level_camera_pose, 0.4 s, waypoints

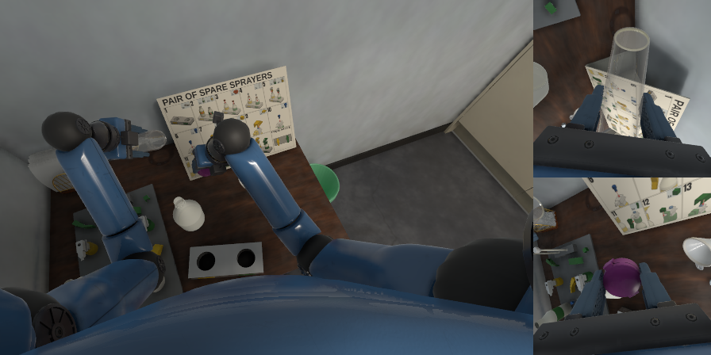R -170 615 365, -44 87 21, 87 36 35, 48. L -345 579 418, 15 85 50, -4 -50 87, 52. Base. Camera 830, 0 88 47, 100 0 0
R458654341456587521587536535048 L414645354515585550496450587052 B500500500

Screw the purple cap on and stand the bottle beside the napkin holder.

R446628341435570530569537563039 L414645354515585550496450587042
